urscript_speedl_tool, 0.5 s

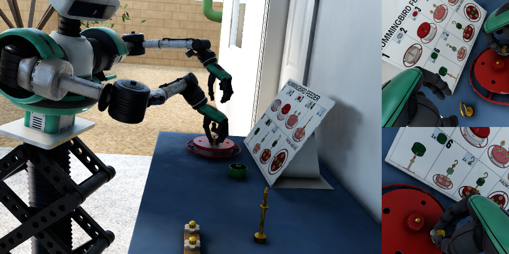R 111 403 1269, 4 100 2, 99 -4 -10, 6, tips 16 34 124, 24 56 125, 6 55 125, -10 43 56, -22 42 51. L 126 298 1473, 1 100 0, -81 1 58, 34, tips 15 -22 125, 23 -71 126, 6 -72 126, -10 -40 66, -21 -39 60. Base. Camera 463, 2 27 96, 100 -7 0

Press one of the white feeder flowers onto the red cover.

speedl(in_tool([-0.002, 0.001, -0.048, 0.00, 0.00, 0.00]), a=5) # right
rq_move(221) # right
set_thumb([-0.001, -0.029, 0.007]) # right
set_index([0.003, 0.017, 0.004]) # right
set_middle([0.000, 0.017, 0.004]) # right
set_ring([0.000, 0.000, 0.000]) # right
set_little([0.000, 0.000, 0.000]) # right
speedl(in_tool([0.000, 0.000, 0.000, 0.00, 0.00, 0.00]), a=5) # left
rq_move(165) # left
set_thumb([0.000, 0.000, 0.000]) # left
set_index([0.000, 0.000, 0.000]) # left
set_middle([0.000, 0.000, 0.000]) # left
set_ring([0.000, 0.000, 0.000]) # left
set_little([0.000, 0.000, 0.000]) # left
set_base([0.000, 0.000, 0.000])
